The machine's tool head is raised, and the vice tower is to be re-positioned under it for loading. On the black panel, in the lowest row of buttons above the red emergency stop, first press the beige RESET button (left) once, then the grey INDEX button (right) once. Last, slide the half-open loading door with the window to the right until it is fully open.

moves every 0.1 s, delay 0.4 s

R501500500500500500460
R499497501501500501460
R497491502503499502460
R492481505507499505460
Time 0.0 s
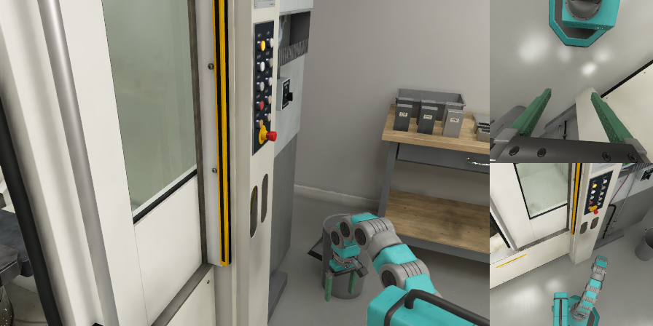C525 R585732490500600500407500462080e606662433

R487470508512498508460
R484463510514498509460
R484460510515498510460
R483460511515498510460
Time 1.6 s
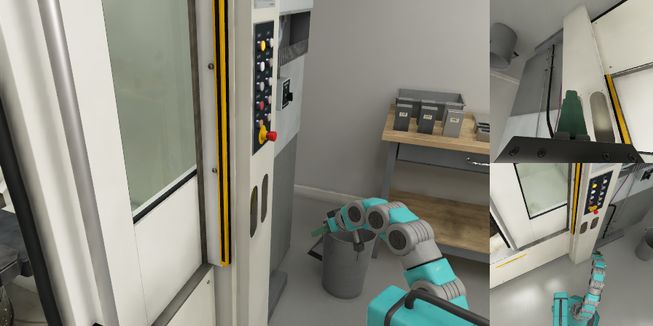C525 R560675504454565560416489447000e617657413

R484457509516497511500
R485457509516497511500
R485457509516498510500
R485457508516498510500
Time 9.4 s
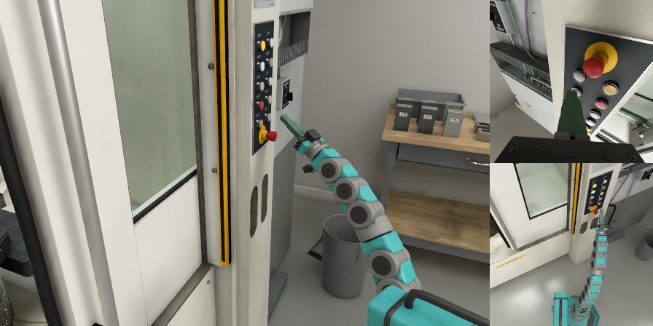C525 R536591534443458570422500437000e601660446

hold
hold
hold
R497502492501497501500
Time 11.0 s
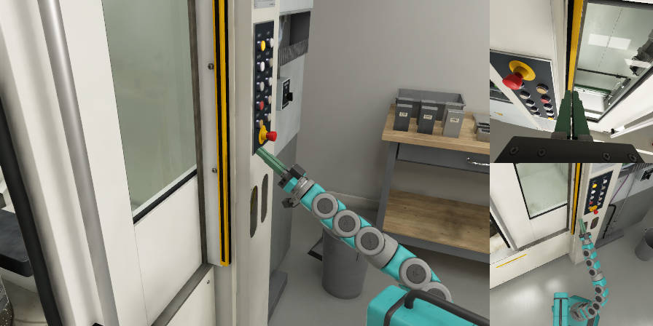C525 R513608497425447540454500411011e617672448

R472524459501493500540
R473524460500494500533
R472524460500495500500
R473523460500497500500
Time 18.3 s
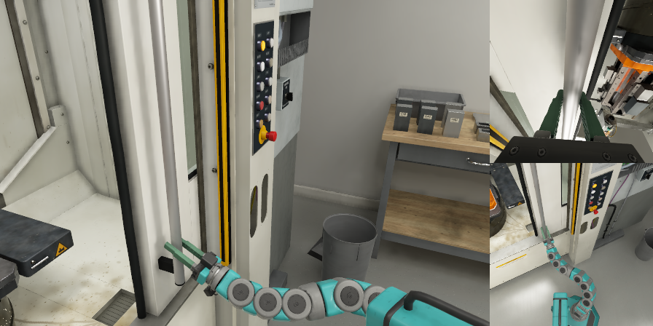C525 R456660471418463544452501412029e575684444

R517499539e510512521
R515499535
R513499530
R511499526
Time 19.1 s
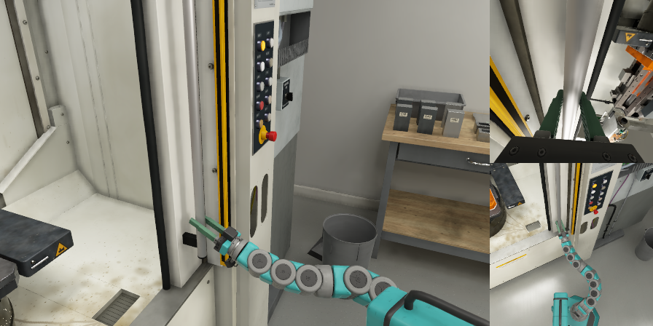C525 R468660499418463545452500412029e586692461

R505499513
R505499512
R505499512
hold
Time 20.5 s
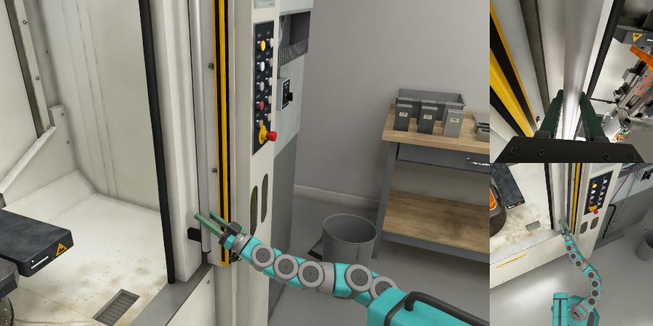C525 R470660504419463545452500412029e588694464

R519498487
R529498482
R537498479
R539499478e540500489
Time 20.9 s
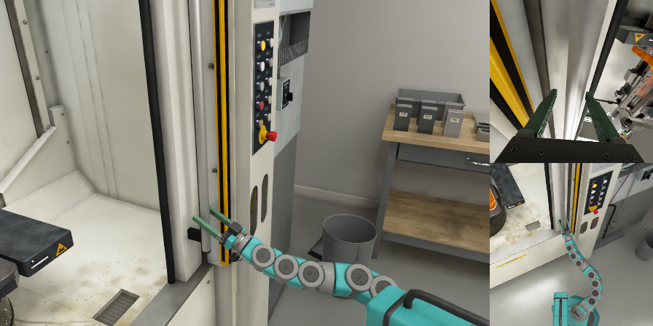C525 R472661504419462546451500413060e590693463

R539498480e539501488
R529499484e529500489
R518499489e518500492
R509499494
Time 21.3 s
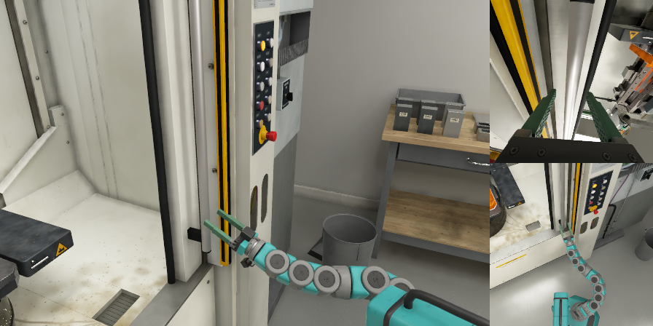C525 R485660496420462546450500413060e604691458

hold
hold
hold
hold
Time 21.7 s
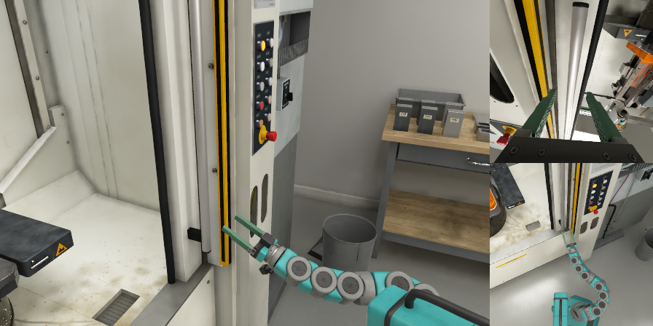C525 R496660490420462546450500413060e613692454

hold
R502499499
hold
hold
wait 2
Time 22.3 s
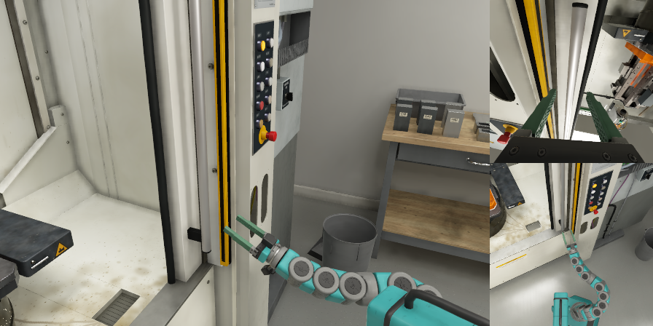C525 R496660490420462546450500413060e614691454

hold
hold
hold
hold
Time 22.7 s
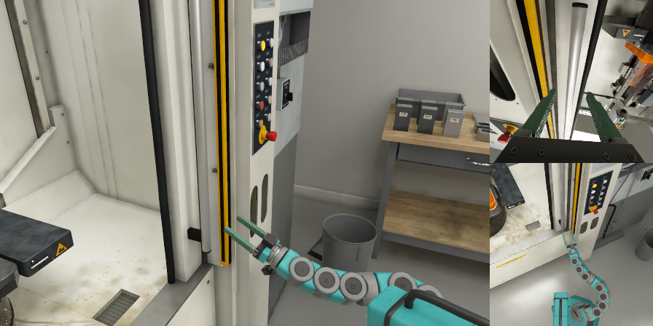C525 R497660489420462546450500413060e614691454

hold
hold
hold
hold
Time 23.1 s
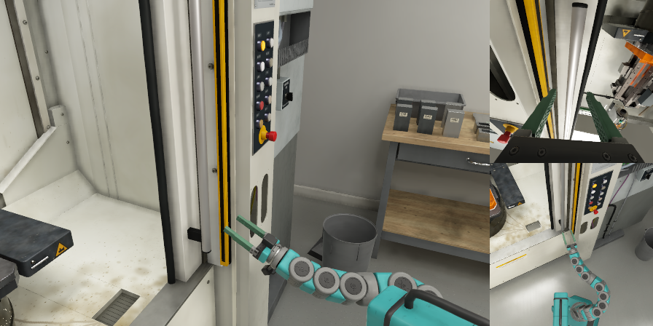C525 R497660489420462546450500413060e614691454

done
